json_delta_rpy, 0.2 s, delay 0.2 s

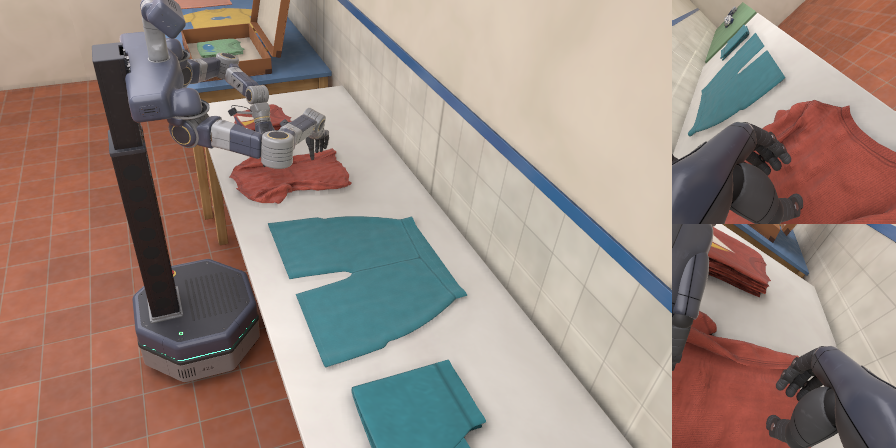R 516 -61 106, 2 5 -100, 40 91 6, 30, tips 15 24 124, 21 70 125, 4 70 125, -13 70 122, -28 72 109. L 344 -3 75, 0 0 -100, -1 100 0, 37, tips 15 -21 124, 21 -73 125, 4 -73 125, -13 -74 122, -28 -76 109. Base. Camera -24 -1840 1226, 26 74 -62, 95 -33 1

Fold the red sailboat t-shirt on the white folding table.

{"right": {"position": {"x": 9.5, "y": 7.6, "z": -4.4}, "rotation": {"roll": 2.2, "pitch": -1.1, "yaw": 0.0}}, "left": {"position": {"x": 3.7, "y": 14.5, "z": 4.0}, "rotation": {"roll": -0.1, "pitch": 0.0, "yaw": -3.6}, "grip": 0.35, "middle": {"middle_x": 0.0, "middle_y": 1.0, "middle_z": 0.0}, "ring": {"ring_x": 0.0, "ring_y": 1.0, "ring_z": 0.0}, "little": {"little_x": 0.0, "little_y": 1.2, "little_z": 0.0}}}
